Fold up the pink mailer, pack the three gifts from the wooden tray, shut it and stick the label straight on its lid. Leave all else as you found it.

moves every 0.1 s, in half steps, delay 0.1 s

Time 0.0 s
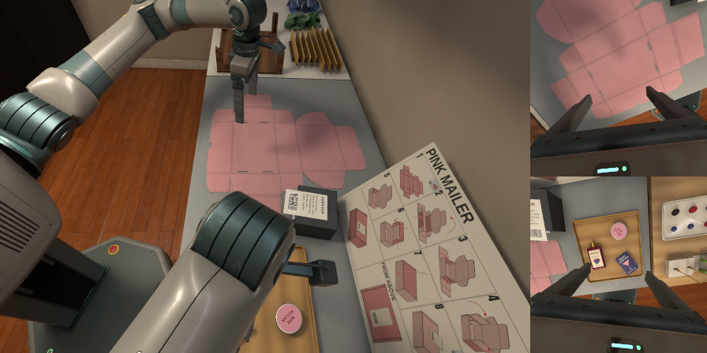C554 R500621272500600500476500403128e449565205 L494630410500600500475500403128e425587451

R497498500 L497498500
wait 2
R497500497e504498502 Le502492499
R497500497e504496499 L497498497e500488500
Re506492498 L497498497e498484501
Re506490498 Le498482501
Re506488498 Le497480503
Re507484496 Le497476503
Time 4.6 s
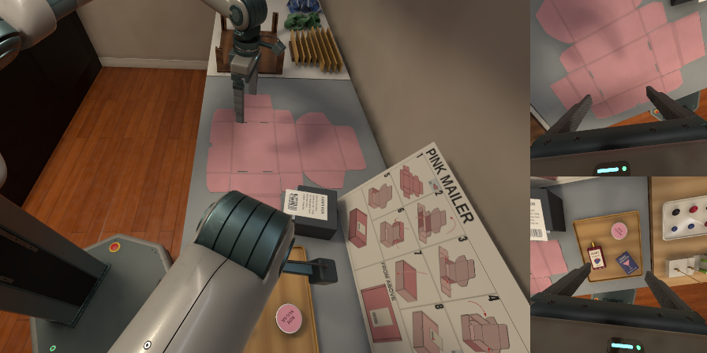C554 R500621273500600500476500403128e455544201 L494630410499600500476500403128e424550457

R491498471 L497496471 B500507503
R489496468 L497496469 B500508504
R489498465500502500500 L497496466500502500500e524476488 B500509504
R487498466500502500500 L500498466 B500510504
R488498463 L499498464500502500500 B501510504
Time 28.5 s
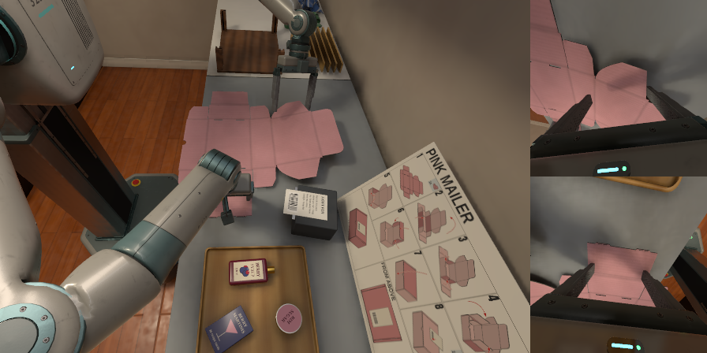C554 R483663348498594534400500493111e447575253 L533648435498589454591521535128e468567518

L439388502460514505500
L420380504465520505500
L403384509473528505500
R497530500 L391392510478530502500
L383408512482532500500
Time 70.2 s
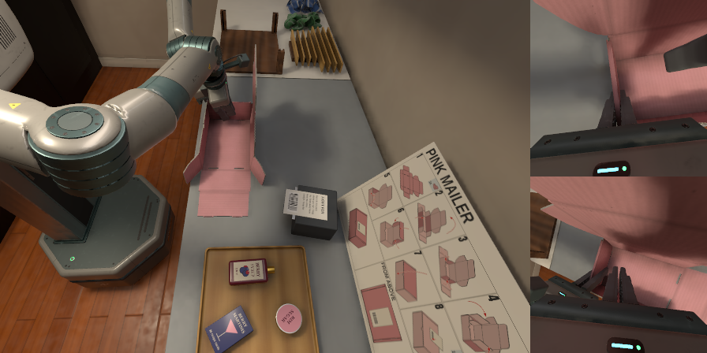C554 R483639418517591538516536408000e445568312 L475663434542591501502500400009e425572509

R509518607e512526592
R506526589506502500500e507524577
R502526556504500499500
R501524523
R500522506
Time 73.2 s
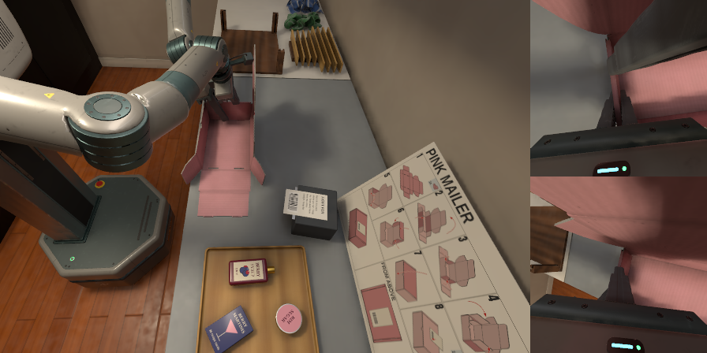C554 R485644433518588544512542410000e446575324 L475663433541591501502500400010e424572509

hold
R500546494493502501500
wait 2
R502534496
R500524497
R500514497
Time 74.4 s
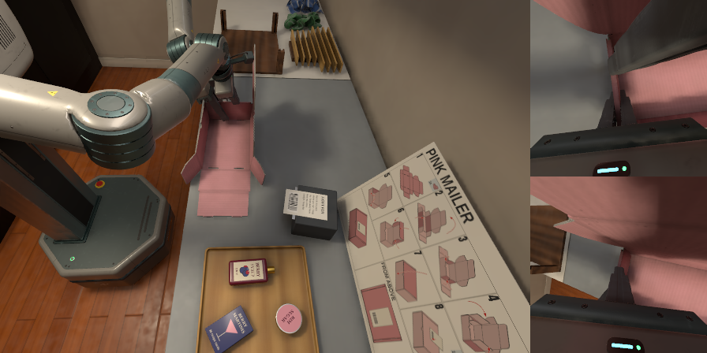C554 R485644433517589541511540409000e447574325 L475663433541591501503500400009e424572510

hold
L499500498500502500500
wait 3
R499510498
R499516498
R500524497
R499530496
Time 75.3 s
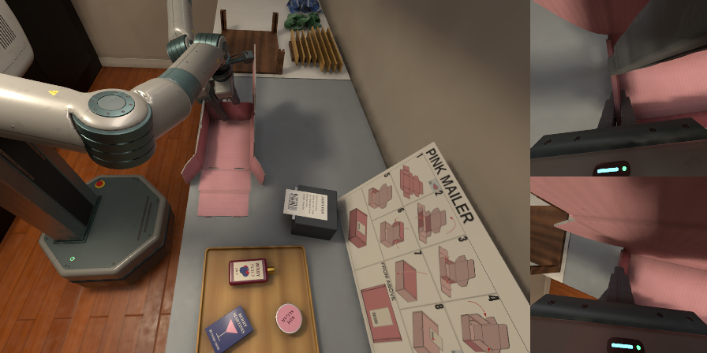C554 R485644433518589542511540409000e447574325 L475663434541591501502500400009e424572510

R499534496e499512508
R499538496e498514507 L499500498500500500510
L499500498500500500504
hold
hold
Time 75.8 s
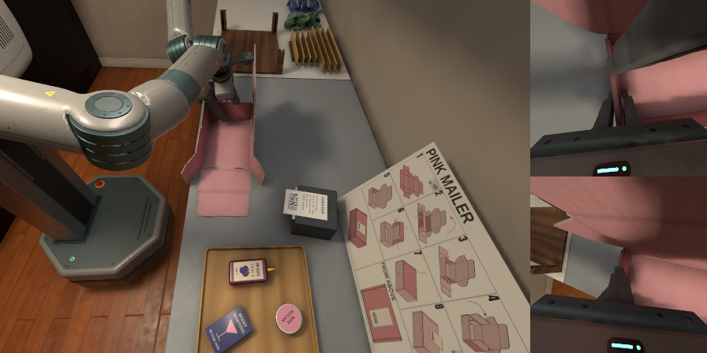C554 R485644433518588543511542410000e447574324 L474663433541591501502500400012e425572509

hold
hold
L500500500
hold
hold
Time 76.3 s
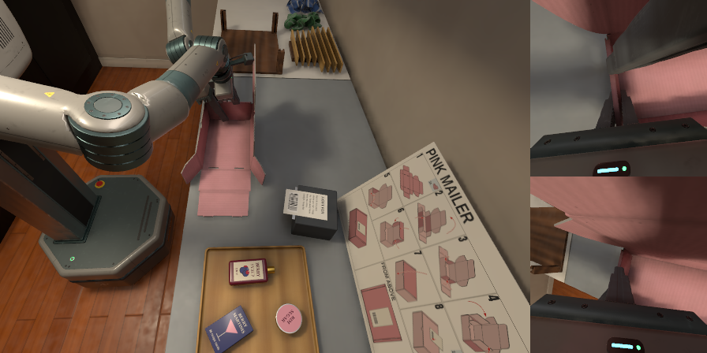C554 R485644433518588544511542410000e447574324 L474663433541591501502500400013e424572509

hold
hold
hold
L501500502
hold
hold
L501500502500500500527
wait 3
L494486502492504499500
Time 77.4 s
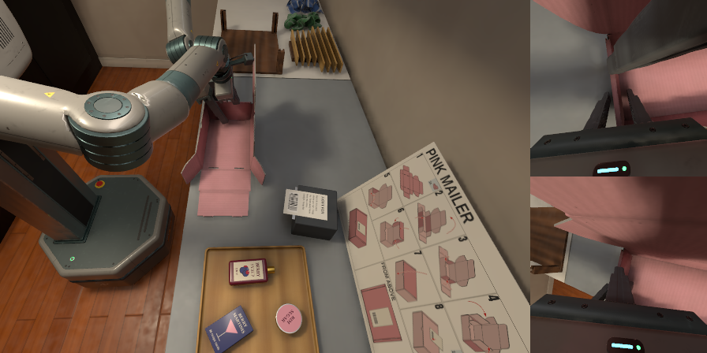C554 R485644433518588544511542410000e447574324 L474663433541591501502500400040e424572509

L480458504478508495500
L470430507465514496514
R499538496 L465412508456518498500e422462610
L472404510454520502500
L482404515453522506500
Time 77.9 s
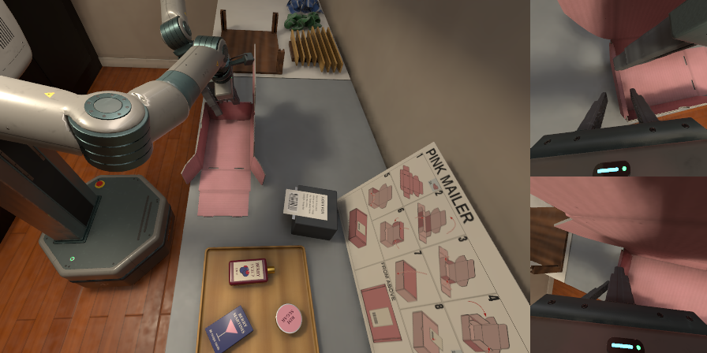C554 R485644433518588544511542410000e447574324 L470653435543589482495482402054e416570521

L495420528455520514486
L514444545458516522500e432476565
L535472560461512528478e445512546
L552494568462510532500e464546525
L568514563463508534483e495564497
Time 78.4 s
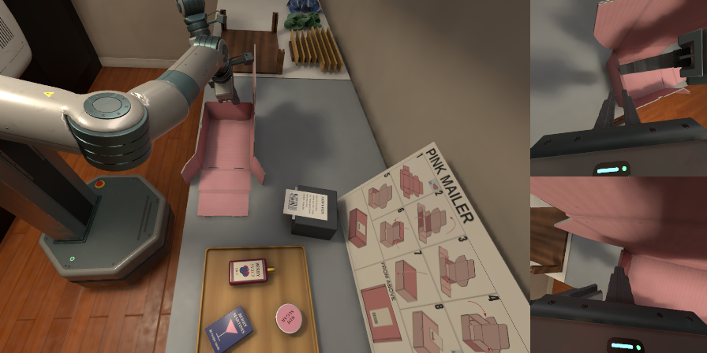C554 R485644433518588544511542410000e447574324 L472641444526583451489452413017e400565539

L585530549466506534500e526574465
L597540528470504533500e557572434
L598544514473502530500e574568414
L595544501478502526500
L591538487482502525500
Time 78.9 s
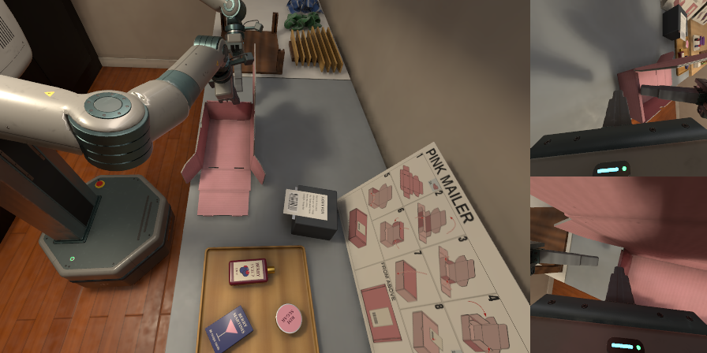C554 R485644433518588544511542410000e447574324 L490648451506575434499434425000e409579527

L584526463487500524500
L579516444491500523500
L560508416493498519500
L534504388496500514500
L508504394e531502435
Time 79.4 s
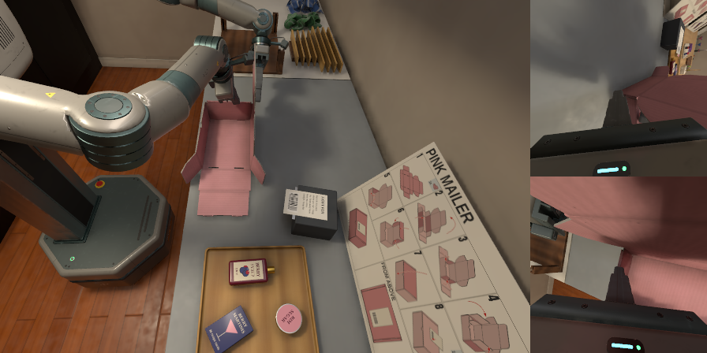C554 R485644433518588544511542410000e447574324 L504651442496569428509428431000e424584506

L491502430
L483502467
L481500490
L482500497
L484500500
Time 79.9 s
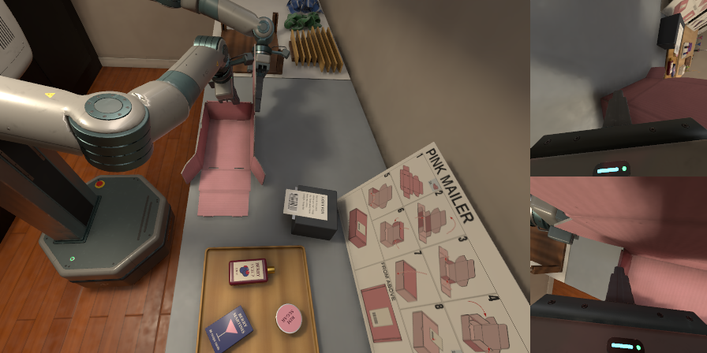C554 R485644433518588544511542410000e447574324 L502652431494569428510428431000e426584501

L486500499
hold
hold
hold
hold
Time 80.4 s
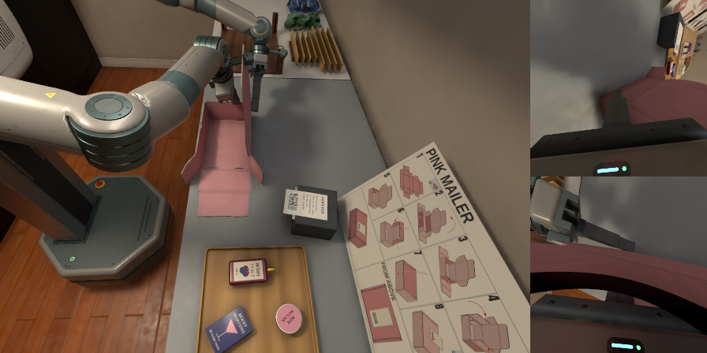C554 R485644433518588544511542410000e447574324 L501651431495569428510428431000e425584503

R499536493 L511500532
R499534490 L520500561
L498500572503500497500
L461500559502500493500
L428500542504500489500e438490607
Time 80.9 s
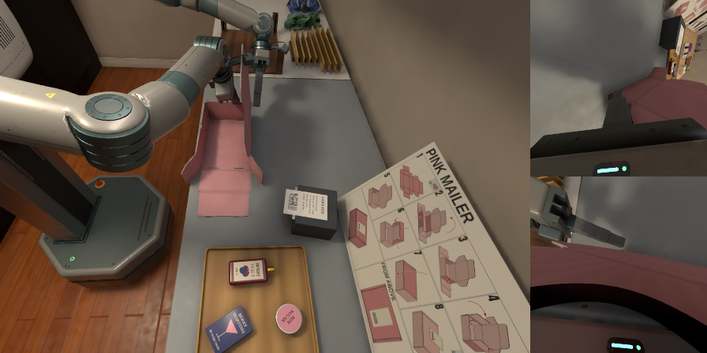C554 R485644433518588544511543410000e447574324 L501652439495569428510429431000e425584503

L417498525504500489500
L417498510502500490500
L420498502502500490500
L422498497501502492500
L422498497501502492500
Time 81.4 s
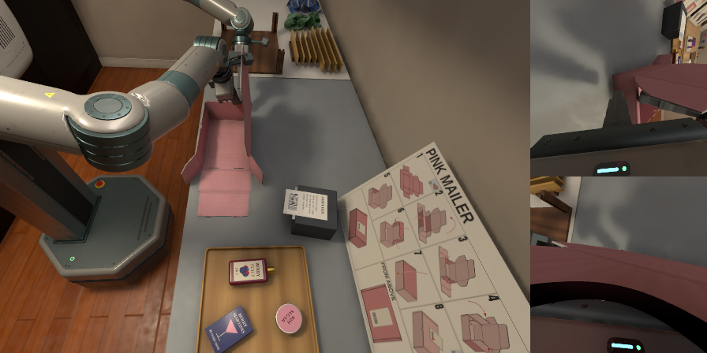C554 R485644433518588544511542410000e446574323 L484651443501571430504430429000e410582526

L422498497502502493500
L422498497504502492500e453484550
L424498496502502490500e453482547
L424498496502500490500
L422498495501500492500
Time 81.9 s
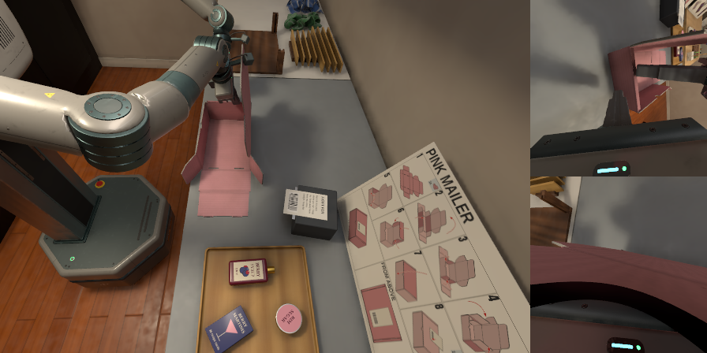C554 R485644433518588544511542410000e447574323 L469651443505573431499431427000e399579536

L422498495502500493500
L423500489504502492500
R498536491 L423500471504502489500
R498538491 L432500447504502486500
L464500429e520498486
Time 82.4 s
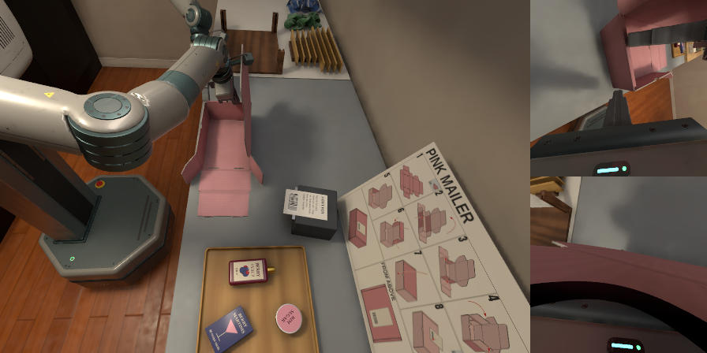C554 R485644433518588544511542410000e446574323 L454651439510574433494433426000e391577543

L497498424e542500470
L522498442
L529498466
L527500485
L522500495
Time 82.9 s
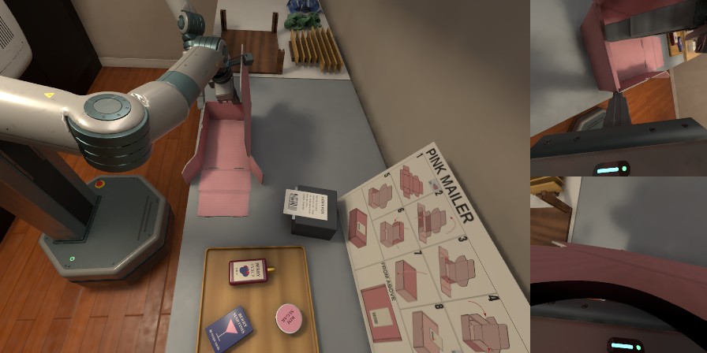C554 R485644433518588544511543410000e446574323 L456651429512574434492434425000e398577538

hold
hold
hold
hold
hold
L491488502505498493500
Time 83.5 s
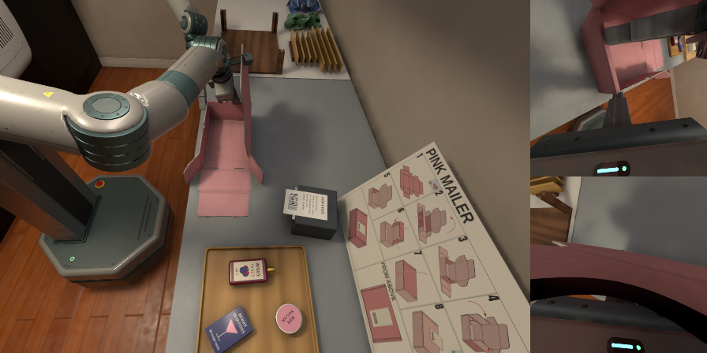C554 R485644433519588544511543410000e446574323 L456651429511574433492434425000e398577537

L480474507511496488524
L481452521520494483500
L496440535526492478531
L525438539531492474500
L551452536534490472508e518456493
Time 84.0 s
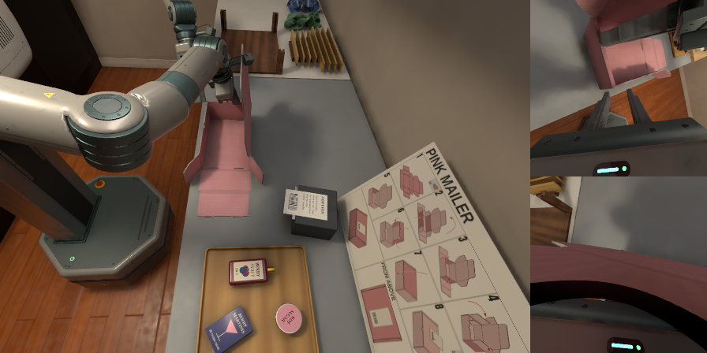C554 R485644433518588544511543410000e446574323 L455643433522580444488445417040e396569541

L569478520534490472500e538470476
L577506508535488473508
L566540497537486479500
L550566492538484483500
L536582490541482489500
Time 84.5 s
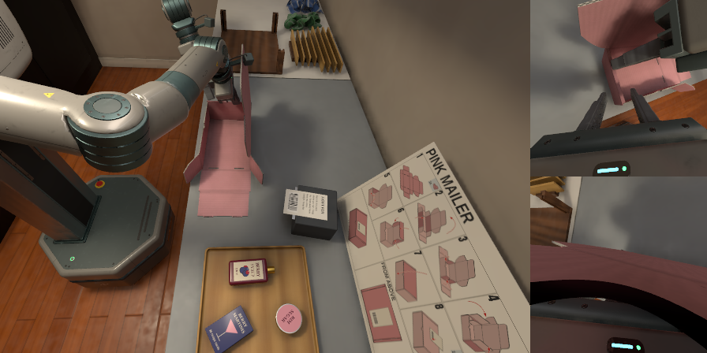C554 R485644433518588544511543410000e446574323 L467645436539586467488469406056e406568533

L529584491540480492497
L522572492536482496500
L519554495531484500500e558520423
L517542496527488504500
L517534499524488506497
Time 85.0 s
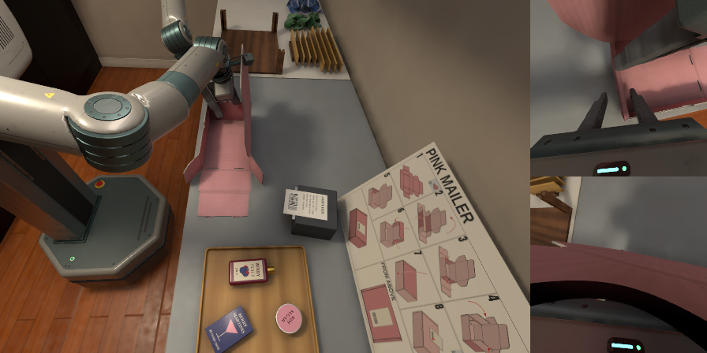C554 R485644433518588544511543410000e446574323 L472658434543590493499492400053e419574517

L514528498517492504500
L510522499
L506514500504498502500
hold
hold
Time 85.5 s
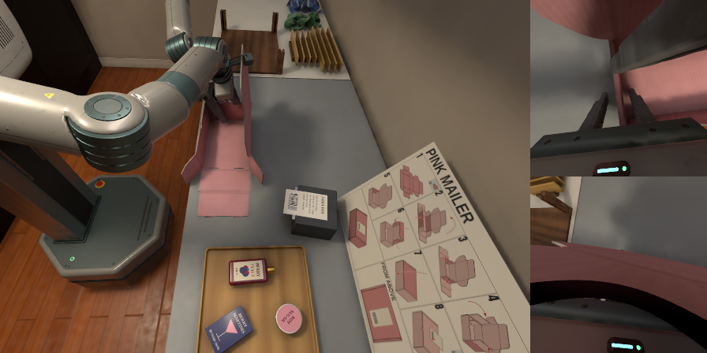C554 R485644433518588544511543410000e446574323 L474662434541591501503500400050e423576511

L502500499500500500470
hold
hold
hold
L500500500500500500487
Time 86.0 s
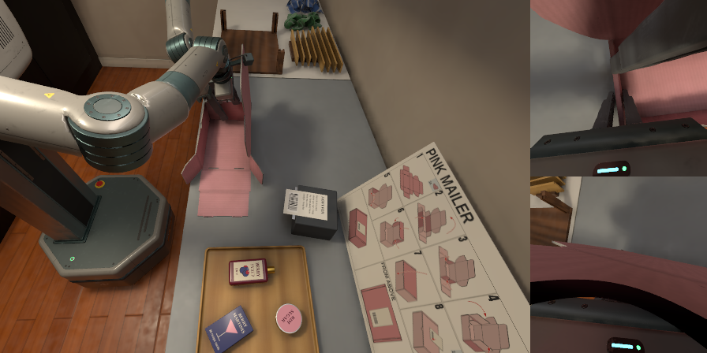C554 R485644433518588544511543410000e446574323 L474662434541591501503500400020e423576511

hold
R499536493
hold
R497528497
R498520501
R497512505
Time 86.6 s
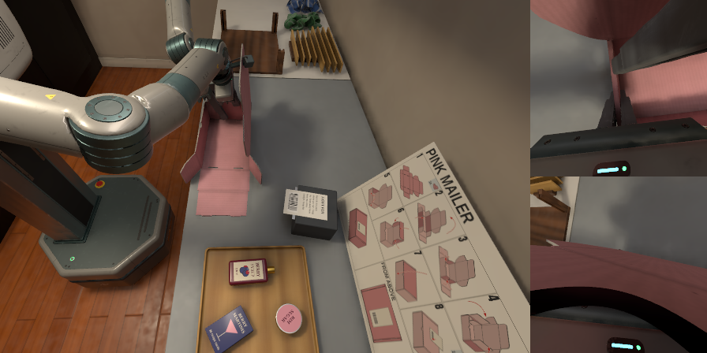C554 R485645432518588543511542410000e446575323 L474662434541591501502500400009e423576511

R498504507
R496498508
R498496507
R497496505
hold
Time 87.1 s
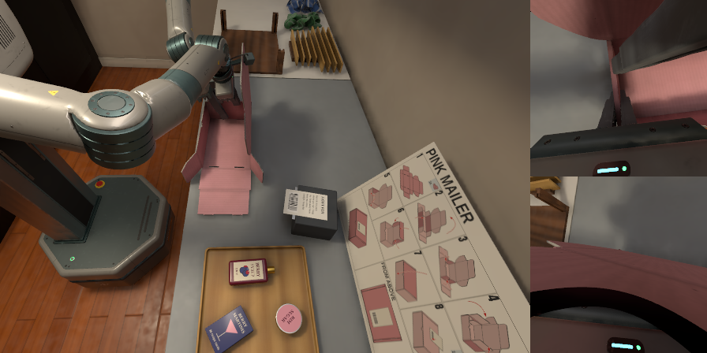C554 R485644433518589541511540409000e447573325 L474662435541591500503499400009e422576512

hold
R494504502
R496512501
R494518500
R496524498
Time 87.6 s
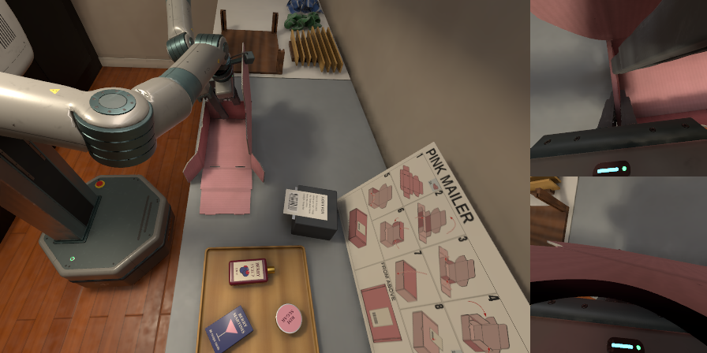C554 R485644433518589541511540409000e447574325 L474662435541591501503500400009e422575512

R495530497
R495534497
R496534495
hold
hold
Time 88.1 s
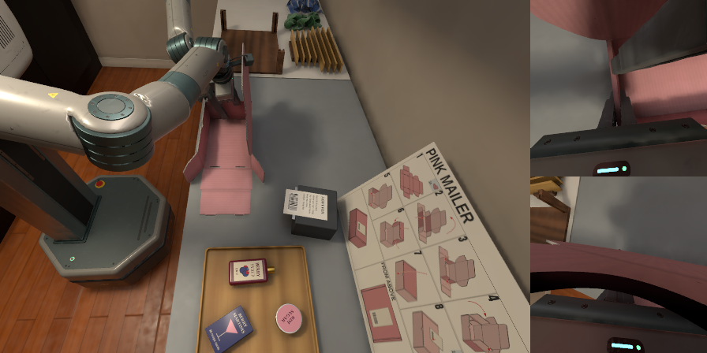C554 R485645434519588543511542410000e446575324 L474662435541591502503500400009e423575511

hold
hold
hold
hold
hold
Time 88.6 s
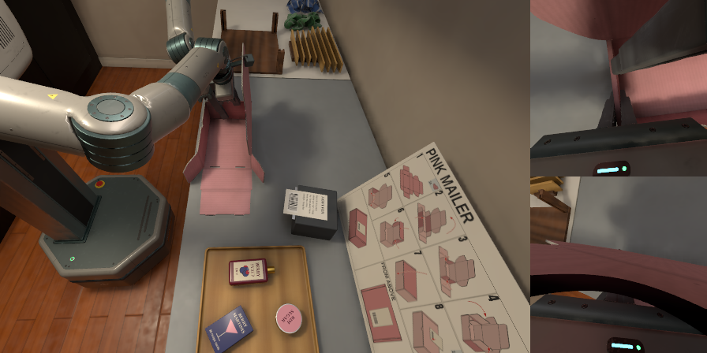C554 R485645433518588543511542410000e446575324 L474662435541591502503500400009e423576511

R496522498
R496510501
R496500501
R495490504
R495488507
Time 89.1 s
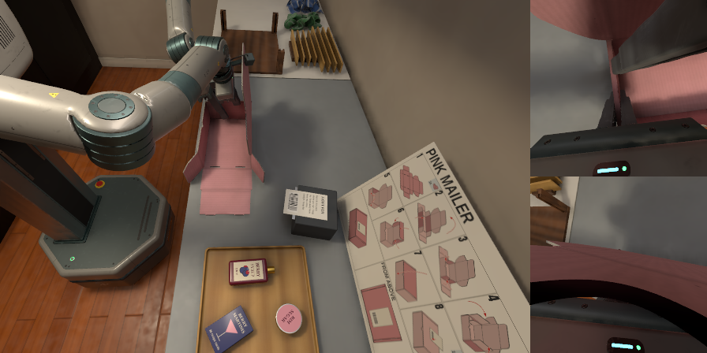C554 R485645433518589542511541409000e446575325 L474662435541591501503500400009e423575511

R496488511497496500500
R496494511500496500500
R497504505e501498507
R497512500
R497520500
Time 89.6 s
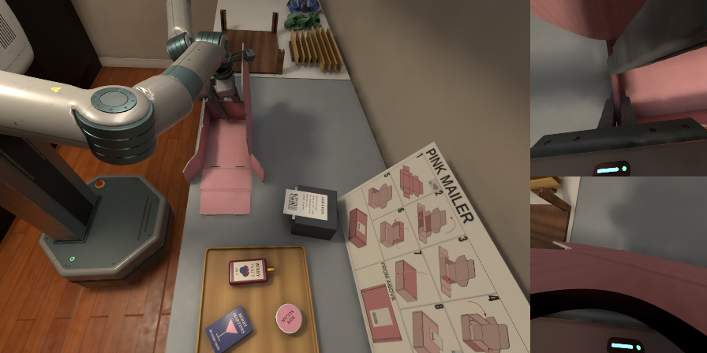C554 R485644435517589541512540409000e447573327 L474662435541591501503500400009e422576512

R496526498
R497532497
R496538495
R496544495
R498544494
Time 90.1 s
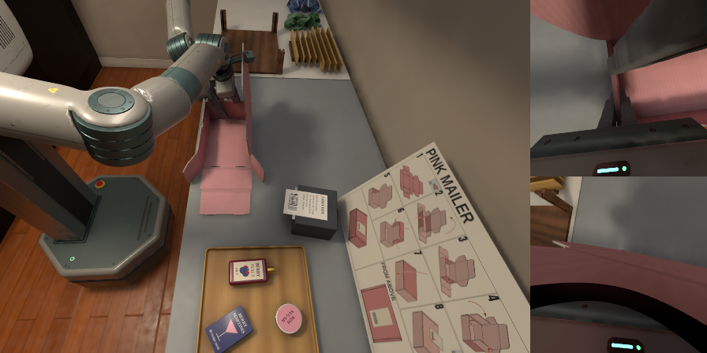C554 R485644435518588543512542410000e447574326 L474662435541591501503500400009e423576511

hold
hold
hold
hold
hold
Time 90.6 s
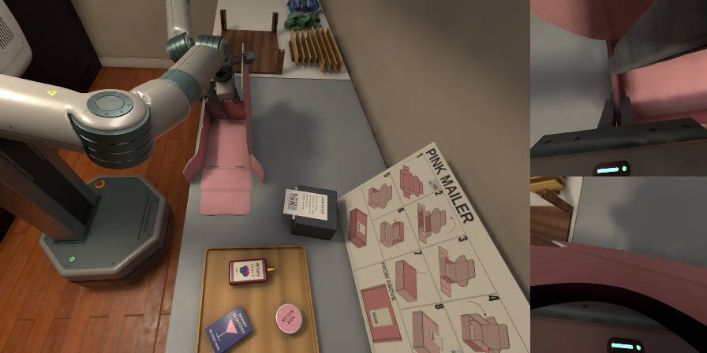C554 R485644435517588544513542410000e447574325 L474662435541591501503500400009e423576511

hold
hold
hold
hold
hold
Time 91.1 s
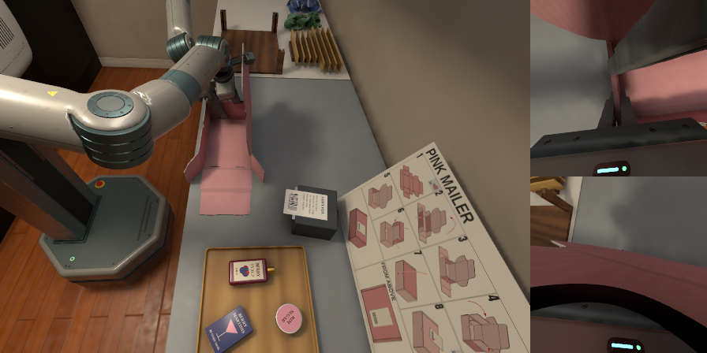C554 R485644435517588544513542410000e447575325 L474662435541591501503500400009e423576511

hold
R497512490
R496486477492502499500
R490464448482504500500
R486446418473506499500e505432472 L497500497500502500521
R482458392477504498500e498446442
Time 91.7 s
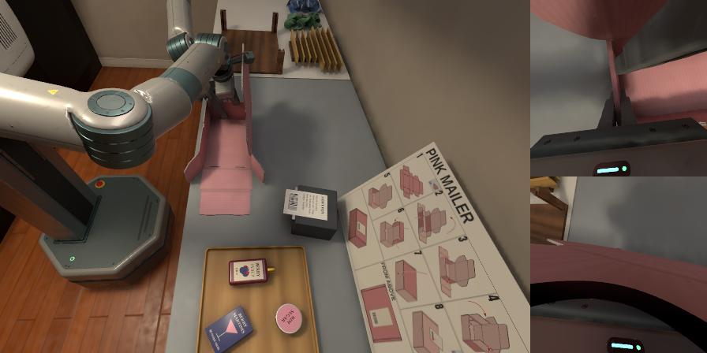C554 R485641429518591537511536407000e447570323 L475662435541591501503500400023e423575511

R481496375e485478408 L496494498
R483528365497500500500e473512384 L496458498500500503500
R485542364503498500500e464526376 L497420497499498508500
R486544365507498502500e456528373 L497388497500498513500
R486544365507500502500e449526373 L498378494500498516522
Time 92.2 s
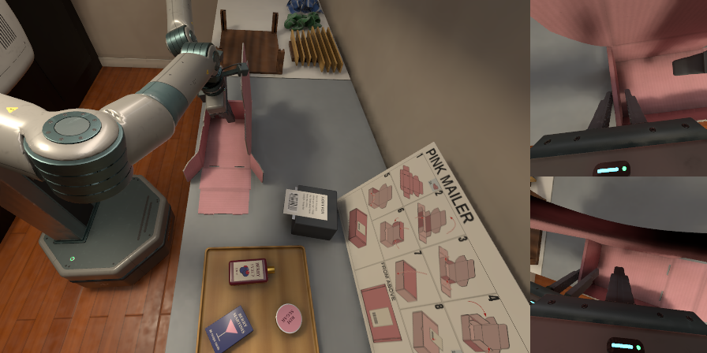C554 R482644403519592533511532406000e442569301 L474653434538592501503500400030e423569512

R489544366510500502500 L505398472501498523500
R492544366510502502500 L515428443499498530538
R495546366511504504500 L525466414498498538500
R500546367514504504500 L528498403498500541505e557500379
R514538371516508507500 L523542421500500531500e545522395
